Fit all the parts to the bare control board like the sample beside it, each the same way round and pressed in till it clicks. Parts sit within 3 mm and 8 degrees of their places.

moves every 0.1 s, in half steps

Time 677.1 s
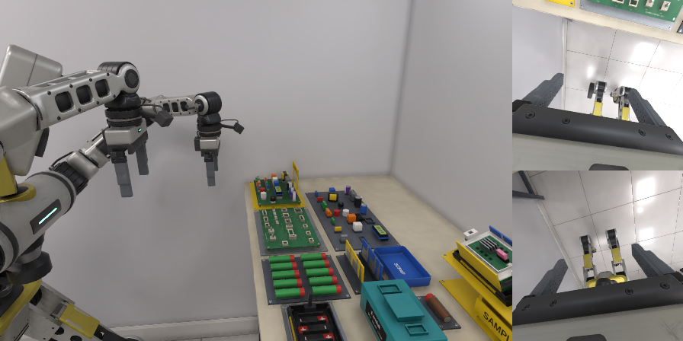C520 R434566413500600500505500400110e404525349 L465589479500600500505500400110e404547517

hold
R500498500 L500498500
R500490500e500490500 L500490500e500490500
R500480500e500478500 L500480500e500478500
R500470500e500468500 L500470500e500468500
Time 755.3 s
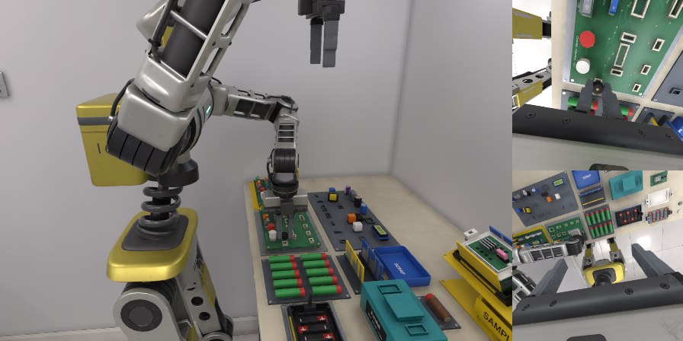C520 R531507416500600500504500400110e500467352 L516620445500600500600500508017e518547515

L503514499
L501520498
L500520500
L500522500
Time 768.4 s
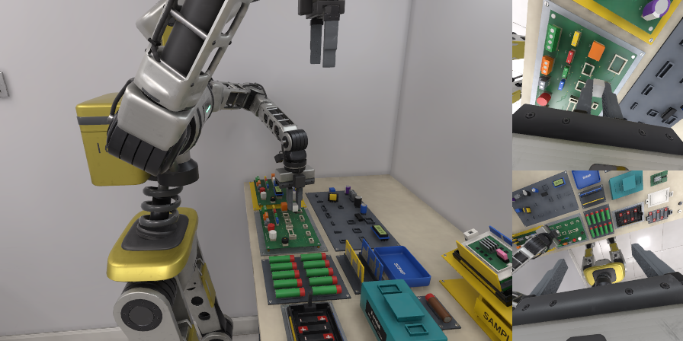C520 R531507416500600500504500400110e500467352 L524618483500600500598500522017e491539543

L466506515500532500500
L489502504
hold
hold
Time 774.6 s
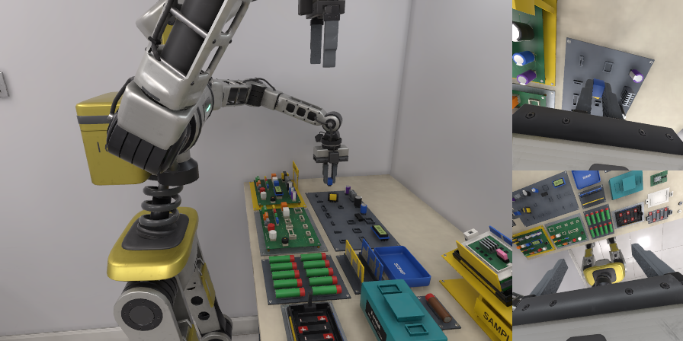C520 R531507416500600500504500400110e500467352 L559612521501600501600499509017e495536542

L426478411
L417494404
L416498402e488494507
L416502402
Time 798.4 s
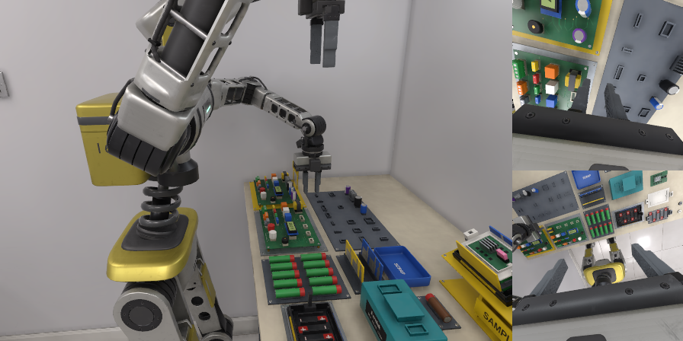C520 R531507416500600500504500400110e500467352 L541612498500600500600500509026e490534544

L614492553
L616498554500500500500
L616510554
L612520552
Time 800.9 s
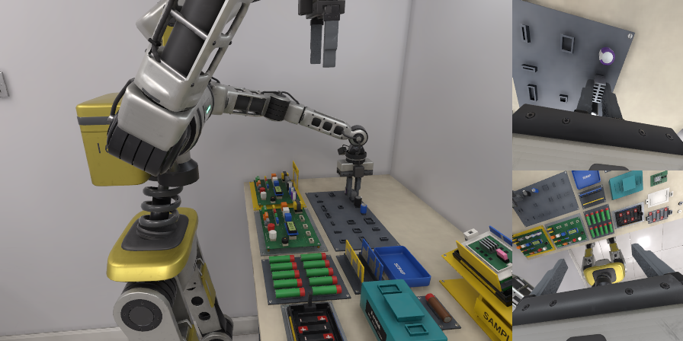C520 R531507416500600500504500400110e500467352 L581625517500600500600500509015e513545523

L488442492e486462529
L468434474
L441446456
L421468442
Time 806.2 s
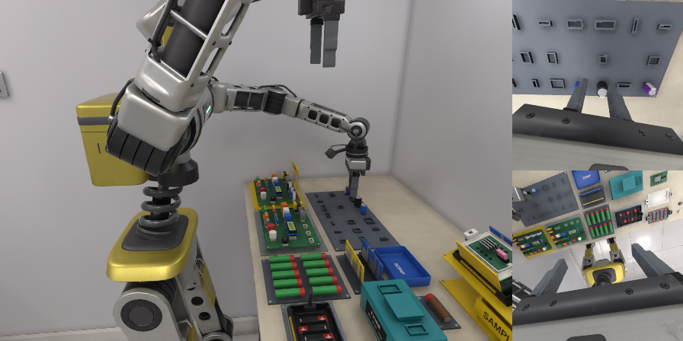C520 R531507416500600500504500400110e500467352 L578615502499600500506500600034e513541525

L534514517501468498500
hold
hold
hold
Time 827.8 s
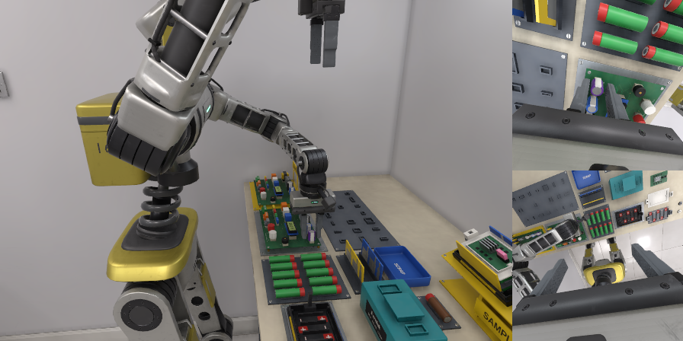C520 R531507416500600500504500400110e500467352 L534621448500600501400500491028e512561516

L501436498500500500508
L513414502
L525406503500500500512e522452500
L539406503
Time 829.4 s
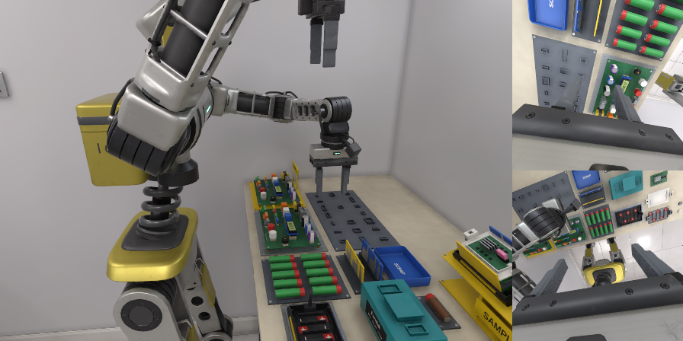C520 R531507416500600500504500400110e500467352 L547590449501600500400501491054e519546515

hold
hold
hold
hold
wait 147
done
